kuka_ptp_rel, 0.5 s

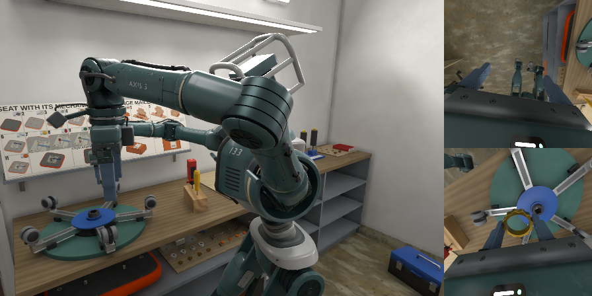R joints 94 52 -84 81 91 -100 -71, 524 -333 1012, -1 -1 -100, 98 17 -1, 57. L joints 144 38 -120 91 130 -97 44, 431 213 1202, 0 0 -100, 0 -100 0, 110. Torso joints 383. Base. Camera 357 766 1408, -26 -93 -25, -96 26 1

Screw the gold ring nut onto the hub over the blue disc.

R: PTP_REL {A1 -5.57, A2 -7.07, A3 -2.77, A4 -17.53, A5 -2.96, A6 8.64, A7 -52.70}
R: GRIP(47.6)
SET_base({forward 0.3, left 0.2, turn_left 0.01})
